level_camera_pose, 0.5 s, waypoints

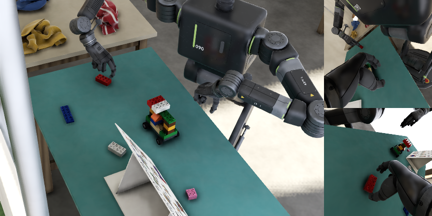R -150 1279 1552, 0 100 0, 86 0 -52, 77, tips 15 1 124, 24 92 125, 6 93 125, -10 40 66, -22 39 60. L 268 1188 1272, 0 100 0, 57 0 -82, 44, tips 15 -17 124, 23 -76 126, 7 -77 125, -10 -40 66, -21 -40 59. Base. Camera 1341, 6 69 72, 100 -8 0
R463820638500600500586500448077t500500500i500500500m500500500r500500500l500500500 L567797568500600500557500418044t500500500i500500500m500500500r500500500l500500500 B500500500

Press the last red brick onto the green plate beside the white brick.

R463820637500600500586500448077t500499500l501500499
